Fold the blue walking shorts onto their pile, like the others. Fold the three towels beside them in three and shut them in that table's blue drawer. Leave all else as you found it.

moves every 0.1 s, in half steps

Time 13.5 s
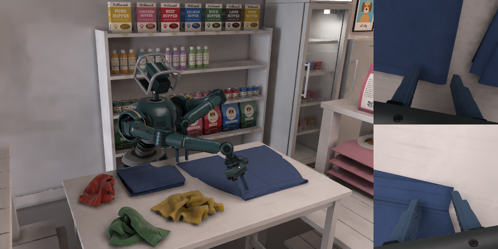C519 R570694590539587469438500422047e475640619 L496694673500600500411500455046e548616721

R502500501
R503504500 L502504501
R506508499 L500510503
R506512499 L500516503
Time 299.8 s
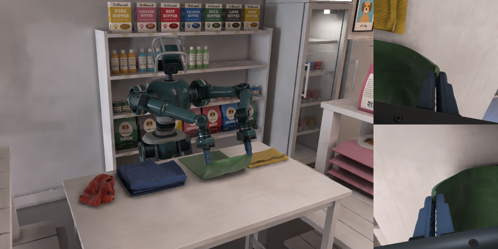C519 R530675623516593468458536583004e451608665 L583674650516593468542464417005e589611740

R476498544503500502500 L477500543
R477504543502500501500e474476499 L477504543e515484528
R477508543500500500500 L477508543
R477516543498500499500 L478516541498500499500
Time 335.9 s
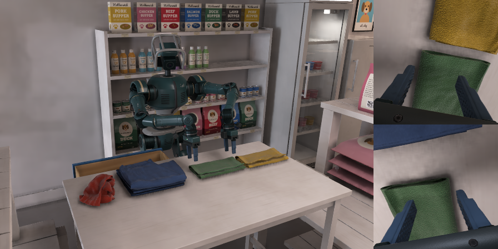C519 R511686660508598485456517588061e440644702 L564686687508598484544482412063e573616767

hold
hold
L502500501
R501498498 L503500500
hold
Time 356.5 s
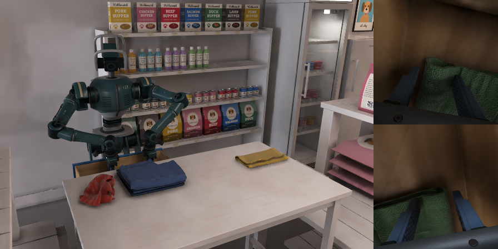C519 R391727696493599513456485588050e322654685 L445727722493599514544516412051e494630757

R500498500500500500503 L500498500
R499488502 L499488502
R499472502 L499472502497500500504
R499454502497500498500 L499454502496500499500e510464507
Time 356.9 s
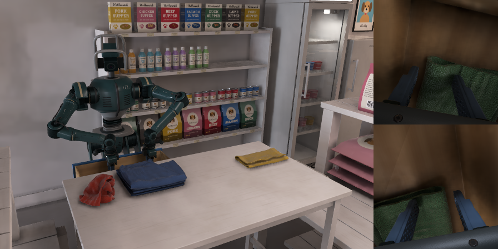C519 R391724696493599513456485588053e322653685 L445725723493599513544515412055e494629757

R502442501495500497500 L500442500495500497500
R503434495492500494500 L502434494492500494500
R505432489489500495503 L507432487489500495500
R511432481487500493500 L511432478487500493500
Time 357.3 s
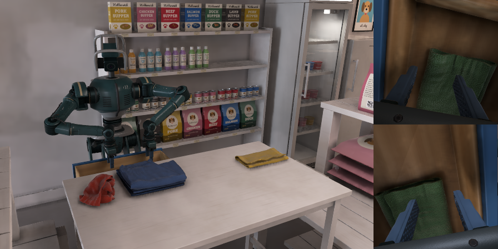C519 R392711695496600507455492589056e319647683 L445711722496600507544508411055e496619760

R514436473487500493500 L514434473487500493500
R517440466487500493500e504464491 L517438466487500493500
R520444462489500495500 L520442462489500495500
R519456467491500496500 L516456467492500494500
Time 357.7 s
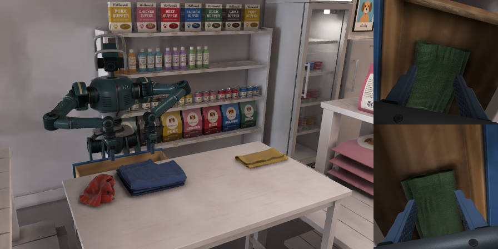C519 R395698688501600498455502589056e319640682 L448698715501600498545498411055e497612763

R513470475494500498500 L513470475493500495500
R508484486 L508484486
R503494495498500499500
hold
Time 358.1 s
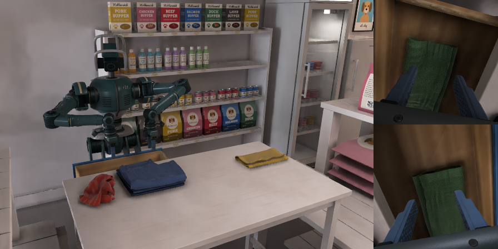C519 R397694685502600495455505589056e321638681 L450694712503600495545495411055e497610763

hold
R502494494 L502492494
R508484486498500499500 L508482486498500499500e497486500
R514470473497500498500 L514470473496500499500e494480501
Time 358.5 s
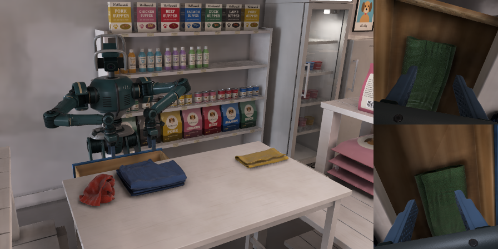C519 R397692684502600495455506589056e321637681 L451692710503600495544494411055e497609763

R520462465495500497500 L520464465494500498500e494482501
R524458456494500498500 L523458457495500497500
R526456450494500498500 L526456450495500497500
R528462447492500497500 L527460448493500495500
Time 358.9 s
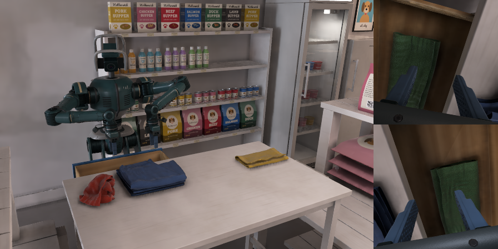C519 R402684675504600491455510589056e324633680 L455684702504600491544490411055e495605763

R530466445493500495500 L530466445492500497500
R531472443495500497500 L531472443495498497500
R532476442494500498500 L532476442497498498500
R531480439 L533480440497500498500
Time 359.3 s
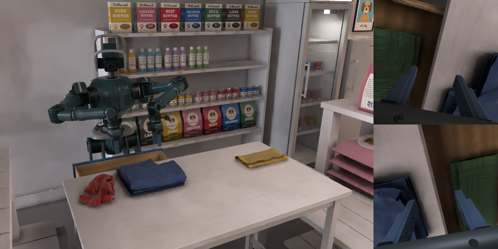C519 R408677663506599487456514589056e330630679 L461677690506599487545486412055e493605760

R533482437497500498500 L533482440497500498500
R530486440497500498500 L531486443497500498500
R527490448497500498500 L526490450
R522494459497500498500 L521496461
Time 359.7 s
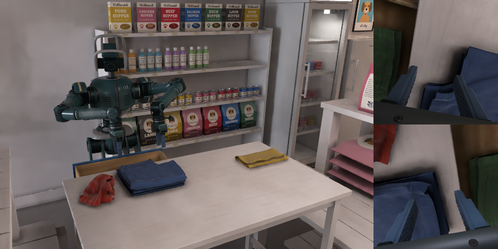C519 R414674651507599486456516588056e338628679 L467674678507599486544484412055e489607755

R515496472 L515498472498500499500
R508498486 L508498486
hold
L500500500
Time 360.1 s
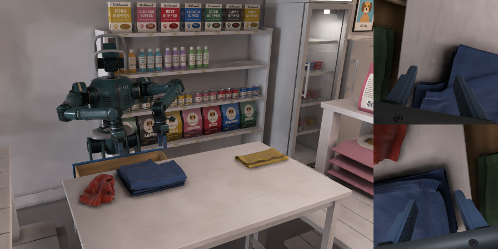C519 R416674647508599485456517588056e341628680 L469674674508599485544483412055e487608753

hold
hold
hold
B500503500
B501505500
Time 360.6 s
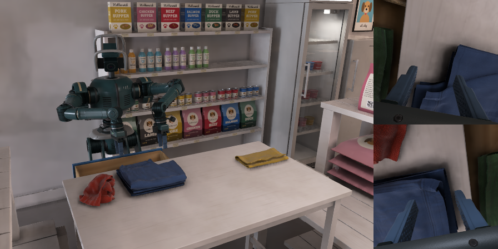C519 R416674647508599485456517588056e341628680 L470674674508599485544483412055e487608753

B501508500
B501510500
B502512500
B502514500
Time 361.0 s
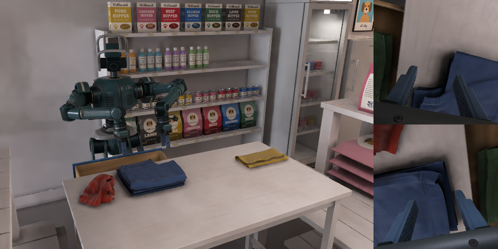C519 R421674649508599485456517588056e345628681 L474674675508599485544483412055e491608754

B502516500
B502519500
B503521500
B504522500
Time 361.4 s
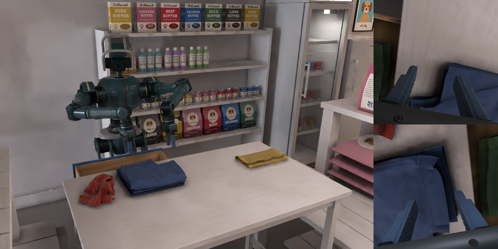C519 R428674651508599485456517588056e352628683 L482674678508599485544483412055e499608756

B504524500
B504526500
B503528500
B504529500
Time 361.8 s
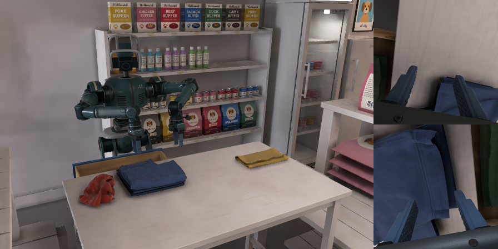C519 R439674655508599485456517588056e362628687 L492674682508599485544483412055e509608760

B504531500
B505532500
B505534500
B505535500
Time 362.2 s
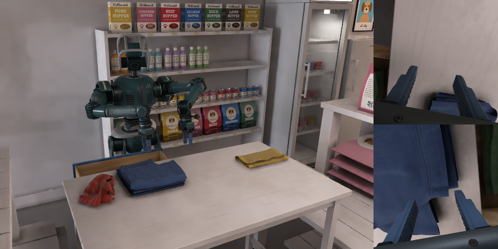C519 R452674659508599485456517588056e375628691 L506674686508599485544483412055e522608764

B505536500
L500500500 B505537500
B505539500
B505539500
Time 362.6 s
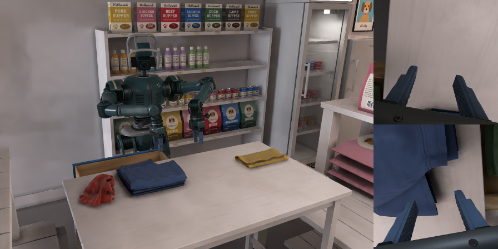C519 R467674664508599485456517588056e390628696 L521674691508599485544483412055e537608769

B506540501
B506541501
B506541500
B506541500
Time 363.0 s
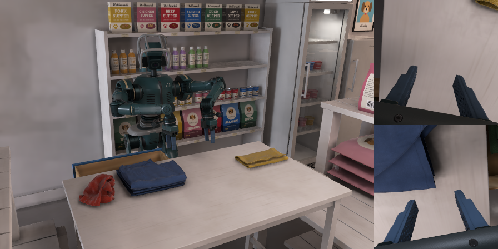C519 R484674670508599485456517588056e407628701 L537674696508599485544483412055e553608774

B506542500
B506543500
B506542500
B506542500
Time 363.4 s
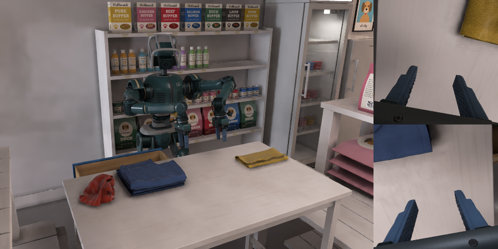C519 R501674675508599485456517588056e424628707 L555674702508599485544483412055e570608780

B505541500
B505542500
B506541500
B506541500
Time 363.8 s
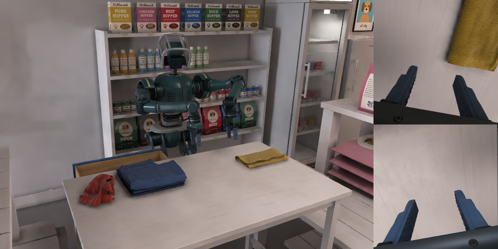C519 R518674681508599485456517588056e440628712 L571674708508599485544483412055e587608786

B506540500
B505539500
B505538500
B505537500
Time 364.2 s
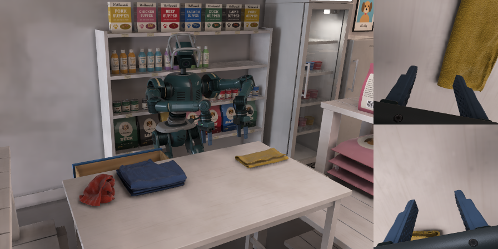C519 R534674686508599485456517588056e456628718 L587674713508599485544483412055e603608791

B505536500
B505535500
B505533500
B505532500
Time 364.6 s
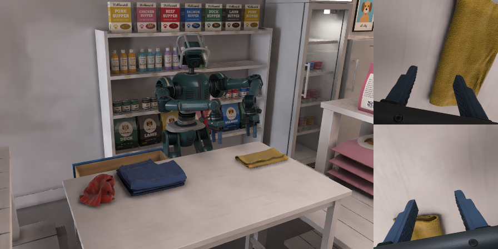C519 R547674691508599485456517588056e470628722 L601674717508599485544483412055e617608796

B504531500
B504529500
B504527500
B504525500
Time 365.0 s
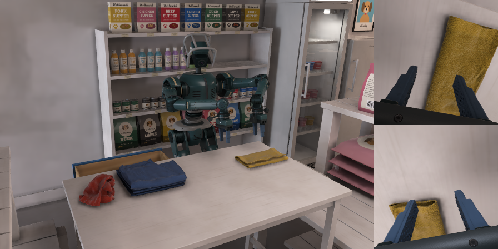C519 R559674694508599485456517588056e482628726 L612674721508599485544483412055e629608799

B503524500
B503522500
B503520500
B502518500
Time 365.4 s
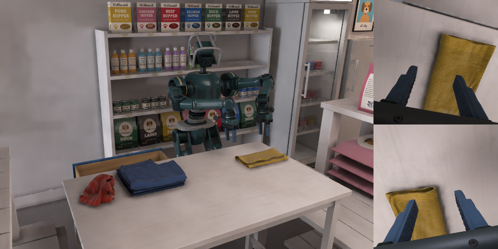C519 R568674697508599485456517588056e491628729 L621674724508599485544483412055e638608802

B502516500
B502514500
B502511500
B501509500
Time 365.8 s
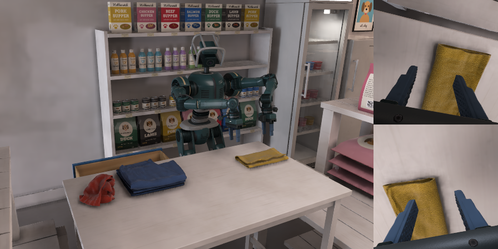C519 R573674699508599485456517588056e497628731 L626674726508599485544483412055e644608804

B501507500
B501505500
hold
hold
